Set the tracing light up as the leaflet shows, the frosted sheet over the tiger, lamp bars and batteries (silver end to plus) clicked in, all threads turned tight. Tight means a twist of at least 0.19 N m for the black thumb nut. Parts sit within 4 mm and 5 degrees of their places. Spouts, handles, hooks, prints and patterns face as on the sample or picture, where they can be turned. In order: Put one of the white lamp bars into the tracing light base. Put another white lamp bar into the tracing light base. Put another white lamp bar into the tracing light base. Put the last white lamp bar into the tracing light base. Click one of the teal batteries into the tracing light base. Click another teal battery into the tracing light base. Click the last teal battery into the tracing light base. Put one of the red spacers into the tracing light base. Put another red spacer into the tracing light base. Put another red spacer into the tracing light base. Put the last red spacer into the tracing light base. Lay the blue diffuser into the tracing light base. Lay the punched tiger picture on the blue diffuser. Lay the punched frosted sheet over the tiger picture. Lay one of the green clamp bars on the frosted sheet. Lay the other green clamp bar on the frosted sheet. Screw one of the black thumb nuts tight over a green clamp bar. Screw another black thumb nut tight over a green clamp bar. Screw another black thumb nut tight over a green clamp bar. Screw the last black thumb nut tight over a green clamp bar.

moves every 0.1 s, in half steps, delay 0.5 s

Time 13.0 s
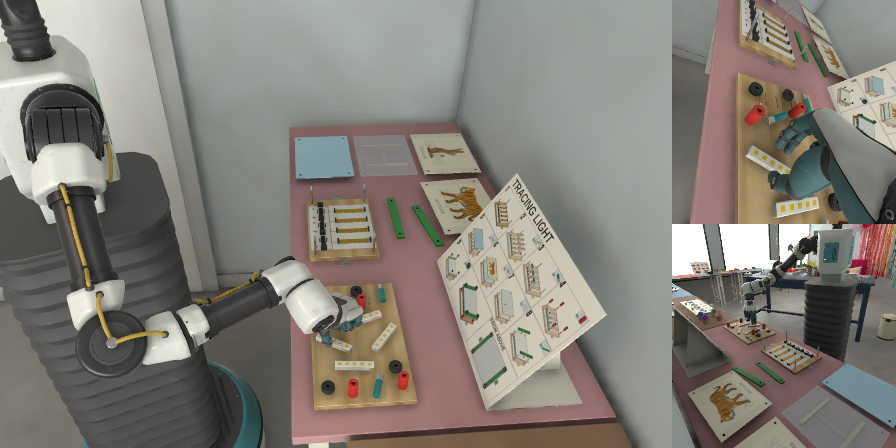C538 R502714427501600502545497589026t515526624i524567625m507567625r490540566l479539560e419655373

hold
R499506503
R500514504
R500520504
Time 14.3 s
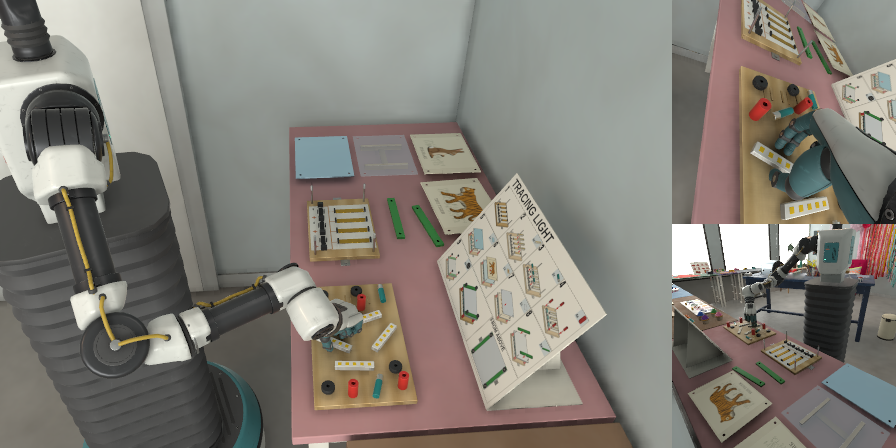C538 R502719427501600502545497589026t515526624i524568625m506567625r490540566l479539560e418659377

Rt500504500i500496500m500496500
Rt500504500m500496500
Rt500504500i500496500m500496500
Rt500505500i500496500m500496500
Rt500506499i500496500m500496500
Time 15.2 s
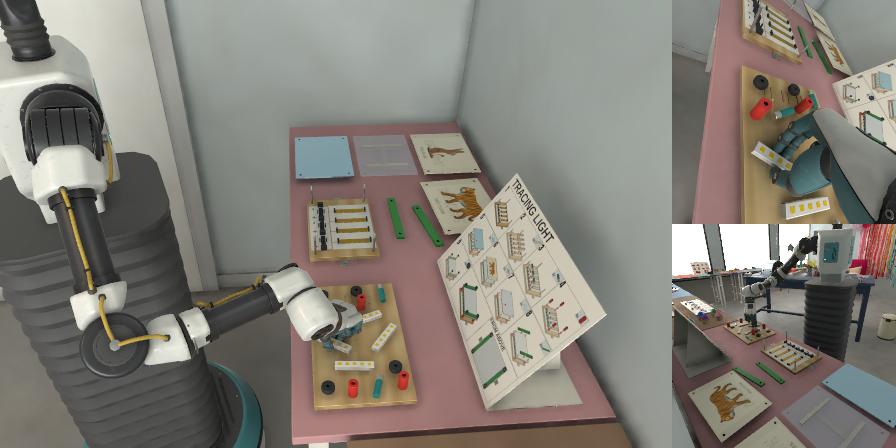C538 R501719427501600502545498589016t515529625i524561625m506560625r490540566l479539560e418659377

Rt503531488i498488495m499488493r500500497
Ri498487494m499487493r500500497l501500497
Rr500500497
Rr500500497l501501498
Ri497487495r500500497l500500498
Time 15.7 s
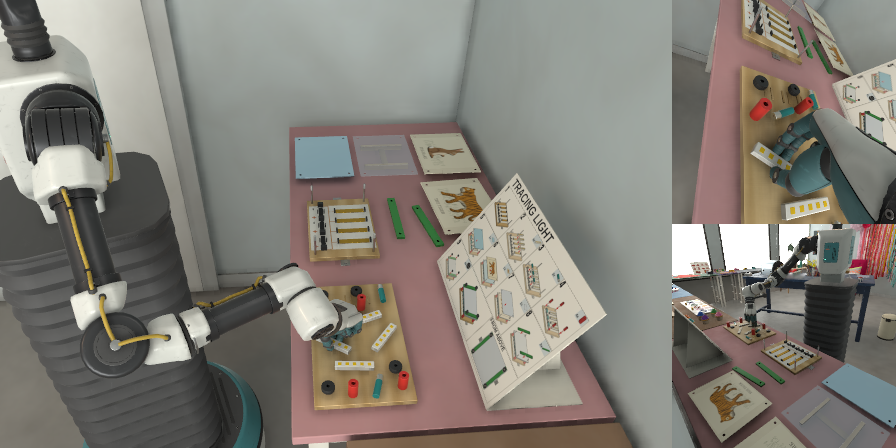C538 R502719427501600502545498589011t515531624i523558625m506557625r490540565l479539559e418659377

hold
R501488502i498487495r500501497l500500498
R501470502
R502448510500498500500
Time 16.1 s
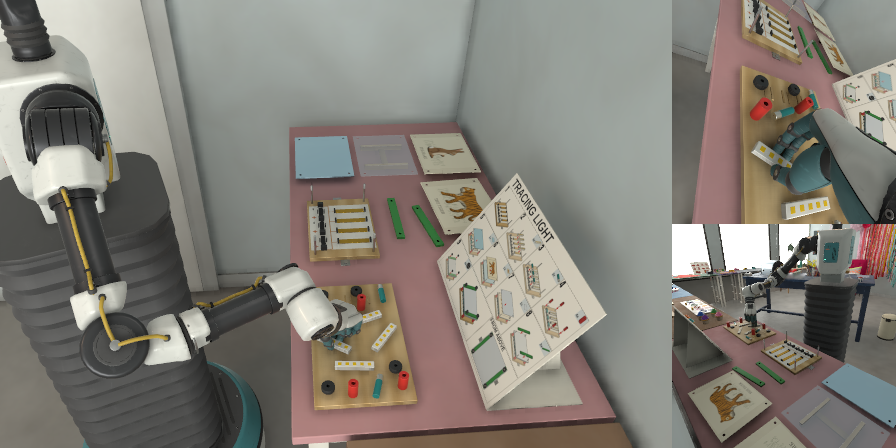C538 R501719427501600502545497589010t515532624i524558625m506557625r490540562l479539556e418659377

R502432521500496500500r499501499l500501499
R505434548500492500500
R509452580500486500500
R515476611500480500500r500501499l500501499
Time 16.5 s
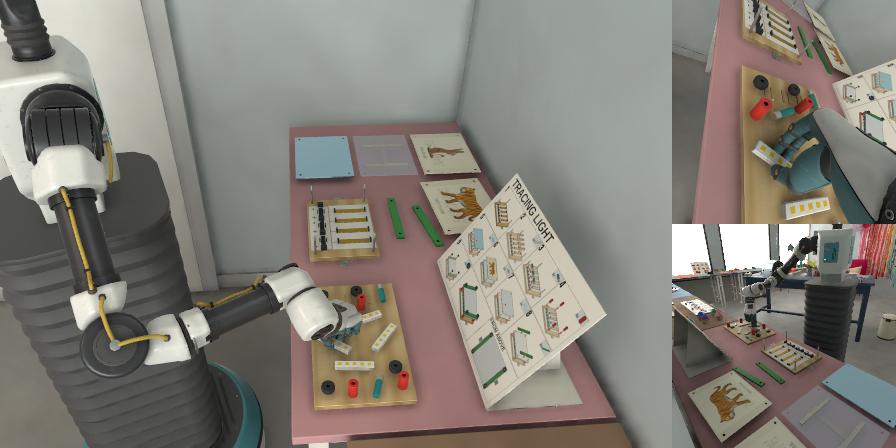C538 R502718427501600502545497589010t515533624i523558625m505557625r491540558l479539553e418658375

R518496622500478500500
R519508624500478500500
R516512623500478500500
R516512623500478500500
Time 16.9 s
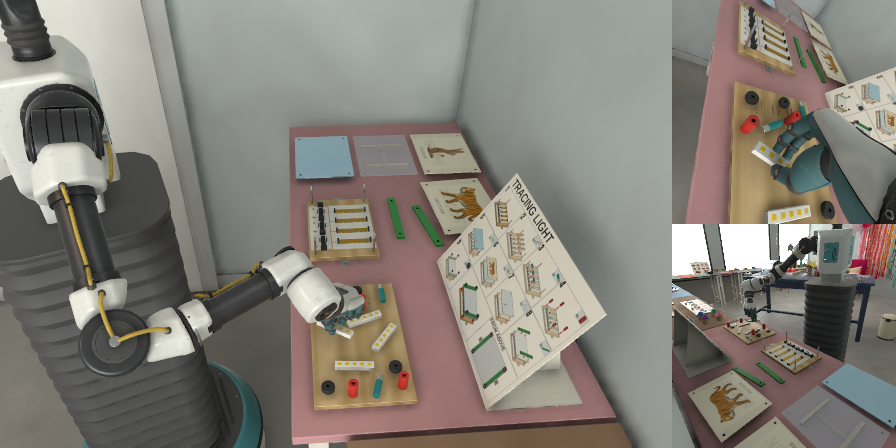C538 R502707432501600502542497591010t515533624i524558625m506557625r490541557l479540552e422658378

R516510623500478500500
R515510621500478500500
R515510621499478498500
R514512622499480498500
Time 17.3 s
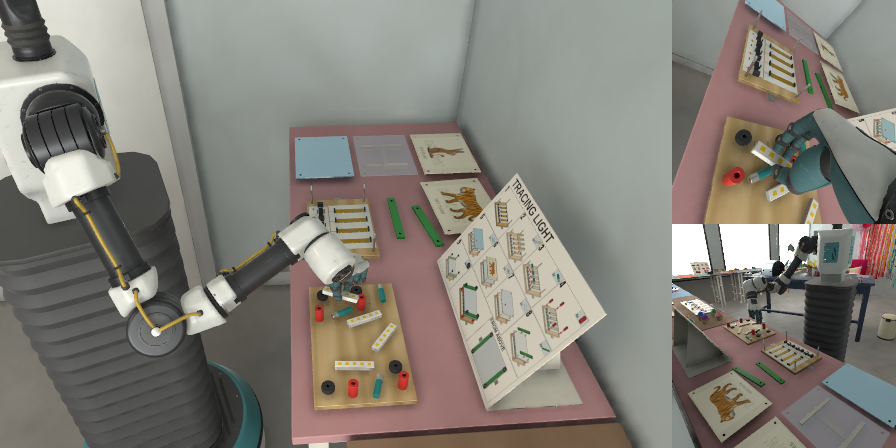C538 R506706455501600503528497596010t515533624i524558625m506557625r490542556l478541551e429674409

R515510619499480498500
R513508609500480500500t502528489i497486495r500501499l500501500
R513506599500482500500
R508510577499486498500
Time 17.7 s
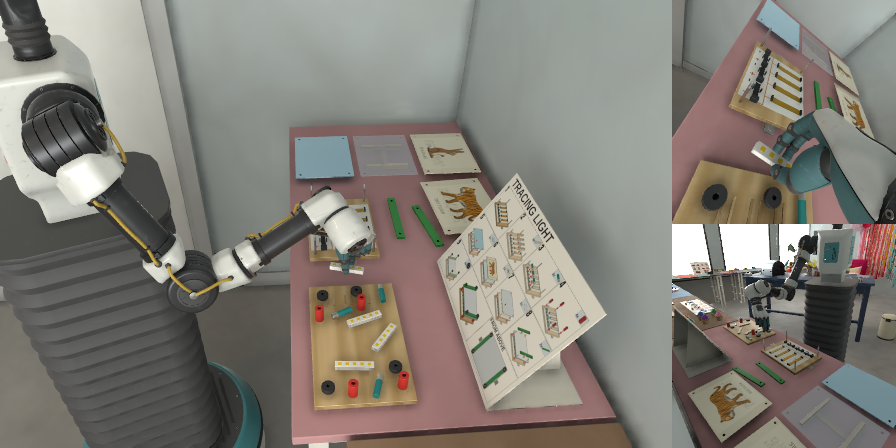C538 R510709479500600503513497599010t515533624i524558625m506557625r490542556l478541551e435675437

R505514554501490497500
R502514532
R499506513
hold
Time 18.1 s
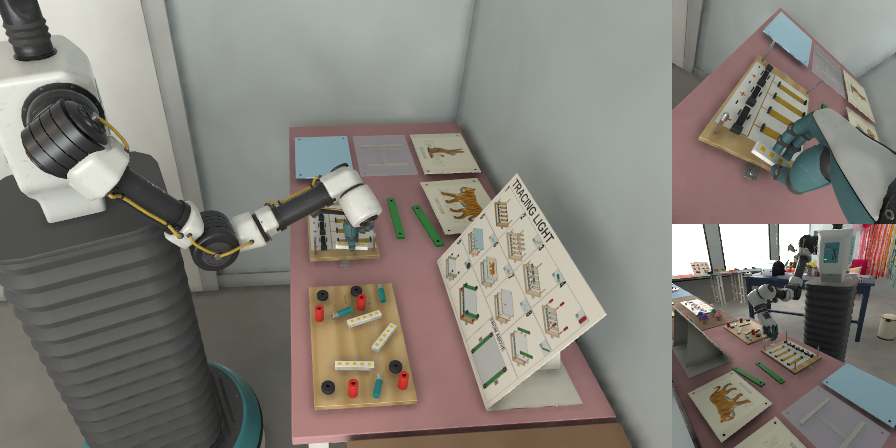C538 R513712502499600503499497600010t515533624i524558625m506557625r490542556l478542551e442666456

R497496499500500500500
R498496501
hold
R496498502499500498500
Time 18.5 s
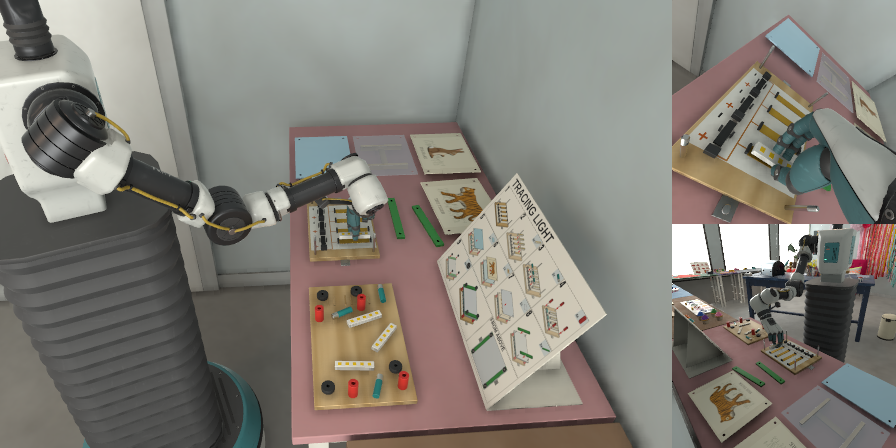C538 R515715512500600503493497600010t514532624i523558625m506557625r490543556l478542551e445662462

R496504502501500493500
R496508502502498488500
R496508500500498489500
R496506500
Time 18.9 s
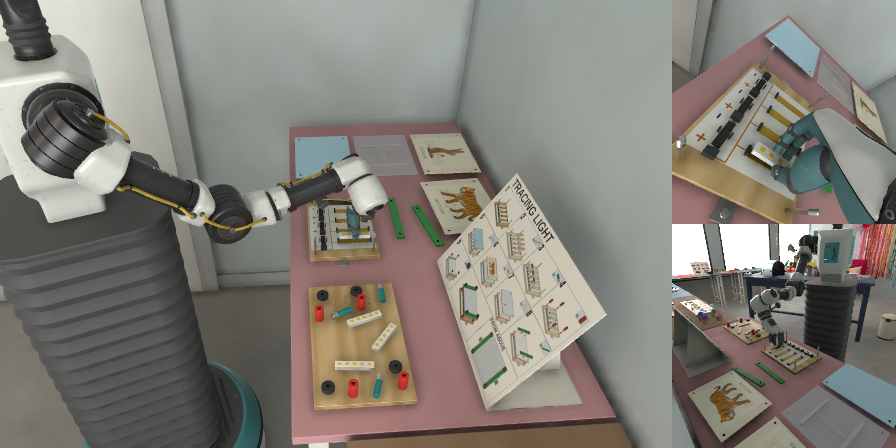C538 R515715512500600503493497600010t514532624i523558625m506557625r490543556l478542551e445662462

R498504501499500507500
R501502502499500513500
R502500499500500511500
hold
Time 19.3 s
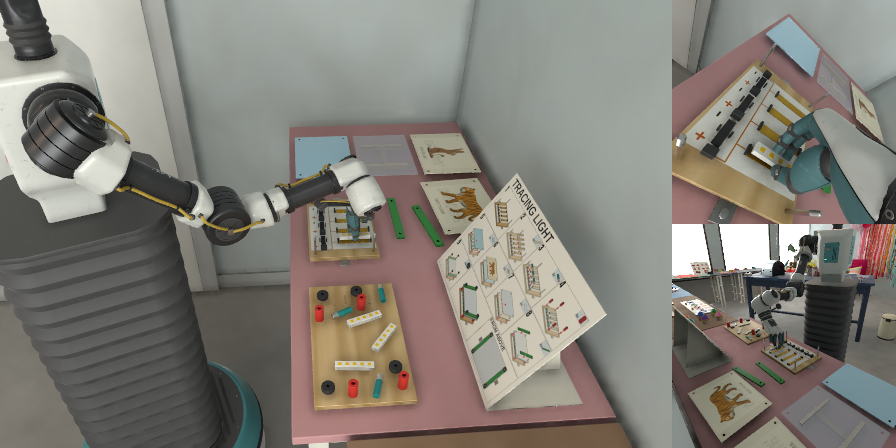C538 R515716512503600504493497600010t514532624i523558625m506557625r490543556l478542551e443663461

hold
hold
R496496502
hold
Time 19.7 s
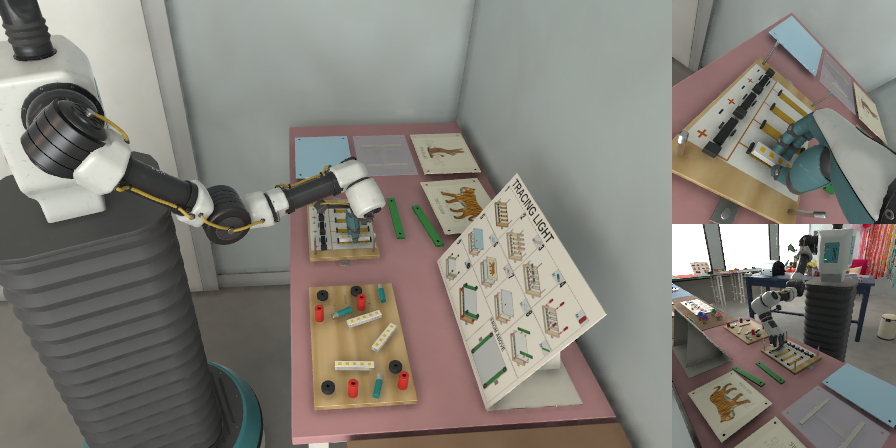C538 R514718512500600503492497600010t514532624i523558625m506557625r490543556l478542551e446661462

R498498501498502501500
R498500501
R499506503
R498514501
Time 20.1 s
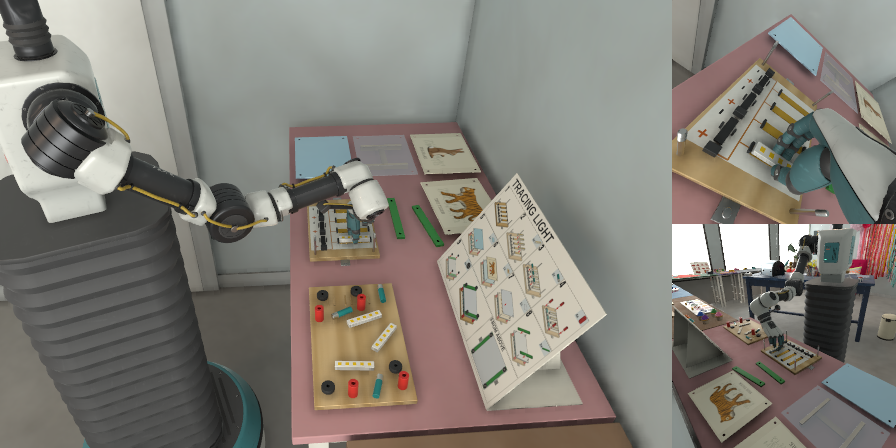C538 R514718512499600503492497600010t514532624i523558625m506557625r490543556l478542551e446661462

R498520501
R498526501
R498530501t504529488i498488495
R497530499
